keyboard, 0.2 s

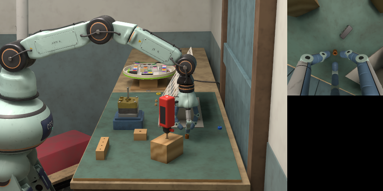R 154 634 1620, 1 100 0, -7 0 100, 30, tips 0 -23 147, 20 11 146, -20 11 147. Base. Camera 693, -1 29 96, 100 2 0

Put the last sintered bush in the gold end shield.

> f17 w1
